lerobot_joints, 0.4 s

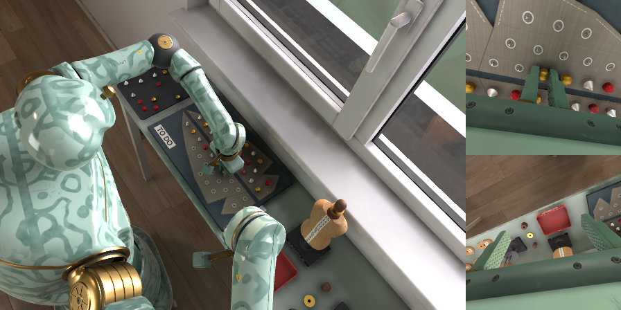R joints 147 71 -103 130 -106 130 -166, 342 -298 1094, 0 0 -100, 0 100 0, 110. L joints 101 15 -111 94 112 -83 114, 479 39 813, 0 1 -100, -18 98 1, 15. Torso joints 257. Base. Camera 202 -416 1847, 27 42 -87, 90 -44 7
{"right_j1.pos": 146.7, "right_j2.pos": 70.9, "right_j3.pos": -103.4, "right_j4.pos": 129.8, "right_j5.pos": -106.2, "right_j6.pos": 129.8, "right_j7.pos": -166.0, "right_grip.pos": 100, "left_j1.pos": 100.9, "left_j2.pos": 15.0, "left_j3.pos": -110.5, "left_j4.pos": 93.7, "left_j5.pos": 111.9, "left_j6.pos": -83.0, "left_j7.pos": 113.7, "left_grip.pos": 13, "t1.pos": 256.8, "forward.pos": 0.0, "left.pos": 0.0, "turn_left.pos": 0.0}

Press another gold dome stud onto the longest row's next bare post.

{"right_j1.pos": 146.6, "right_j2.pos": 70.9, "right_j3.pos": -103.5, "right_j4.pos": 129.8, "right_j5.pos": -106.2, "right_j6.pos": 129.7, "right_j7.pos": -166.0, "right_grip.pos": 100, "left_j1.pos": 101.1, "left_j2.pos": 15.1, "left_j3.pos": -110.4, "left_j4.pos": 93.9, "left_j5.pos": 112.1, "left_j6.pos": -83.3, "left_j7.pos": 113.2, "left_grip.pos": 27, "t1.pos": 257.1, "forward.pos": 0.1, "left.pos": 0.0, "turn_left.pos": 0.0}
